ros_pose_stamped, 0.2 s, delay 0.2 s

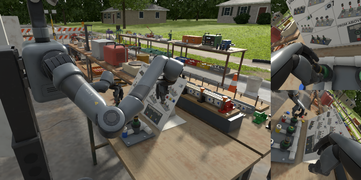R 524 -300 276, 0 0 -100, 42 91 0, 37, tips 16 20 123, 26 74 124, 6 74 125, -13 40 66. L 455 73 136, 0 0 -100, -82 -58 0, 37, tips 17 -20 124, 26 -74 125, 6 -74 124, -13 -41 67. Base. Camera -14 -903 665, 49 78 -39, 85 -53 0
right_pose: {position: {x: 0.5243, y: -0.2998, z: 0.2763}, orientation: {x: -0.217, y: -0.976, z: 0.000, w: 0.003}}
right_gripper: {position: 0.0374}
right_thumb: {thumb_x: 0.0164, thumb_y: 0.0199, thumb_z: 0.1234}
right_index: {index_x: 0.0260, index_y: 0.0736, index_z: 0.1243}
right_middle: {middle_x: 0.0056, middle_y: 0.0740, middle_z: 0.1248}
right_ring: {ring_x: -0.0131, ring_y: 0.0403, ring_z: 0.0664}
left_pose: {position: {x: 0.4552, y: 0.0733, z: 0.1364}, orientation: {x: 0.888, y: -0.459, z: -0.001, w: 0.001}}
left_gripper: {position: 0.0375}
left_thumb: {thumb_x: 0.0169, thumb_y: -0.0199, thumb_z: 0.1235}
left_index: {index_x: 0.0260, index_y: -0.0738, index_z: 0.1249}
left_middle: {middle_x: 0.0056, middle_y: -0.0740, middle_z: 0.1245}
left_ring: {ring_x: -0.0131, ring_y: -0.0405, ring_z: 0.0666}
base: {forward: 0.0000, left: 0.0000, turn_left: 0.000}

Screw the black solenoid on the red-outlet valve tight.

right_pose: {position: {x: 0.5242, y: -0.2991, z: 0.2766}, orientation: {x: -0.217, y: -0.976, z: 0.000, w: 0.003}}
right_gripper: {position: 0.0376}
right_thumb: {thumb_x: 0.0156, thumb_y: 0.0198, thumb_z: 0.1233}
right_index: {index_x: 0.0260, index_y: 0.0740, index_z: 0.1251}
right_middle: {middle_x: 0.0056, middle_y: 0.0739, middle_z: 0.1248}
right_ring: {ring_x: -0.0132, ring_y: 0.0406, ring_z: 0.0664}
left_pose: {position: {x: 0.4547, y: 0.0743, z: 0.1364}, orientation: {x: 0.889, y: -0.458, z: -0.002, w: 0.000}}
left_gripper: {position: 0.0324}
left_thumb: {thumb_x: 0.0170, thumb_y: -0.0234, thumb_z: 0.1235}
left_index: {index_x: 0.0255, index_y: -0.0693, index_z: 0.1249}
left_middle: {middle_x: 0.0056, middle_y: -0.0705, middle_z: 0.1245}
left_ring: {ring_x: -0.0132, ring_y: -0.0406, ring_z: 0.0662}
base: {forward: 0.0001, left: 0.0000, turn_left: 0.000}
